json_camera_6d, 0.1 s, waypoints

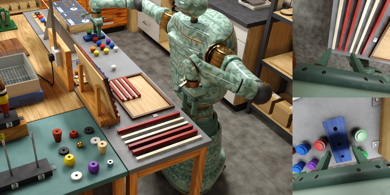R -326 -425 2455, -4 82 57, -46 -52 72, 67. L 183 44 1587, -2 82 57, -47 -52 72, 60. Base. Camera 1101, 3 -82 -57
{"right": {"position": [-0.326, -0.425, 2.455], "rotation": [-0.886, 0.236, -0.400, -0.462, -0.523, 0.716], "gripper": 0.067}, "left": {"position": [0.183, 0.044, 1.587], "rotation": [-0.882, 0.254, -0.398, -0.471, -0.516, 0.715], "gripper": 0.060}, "base": [0.000, 0.000, 0.000]}

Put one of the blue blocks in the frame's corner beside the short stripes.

{"right": {"position": [-0.328, -0.417, 2.460], "rotation": [-0.885, 0.234, -0.402, -0.463, -0.522, 0.716], "gripper": 0.067}, "left": {"position": [0.183, 0.044, 1.588], "rotation": [-0.883, 0.250, -0.397, -0.469, -0.516, 0.716], "gripper": 0.060}, "base": [0.000, 0.000, 0.000]}
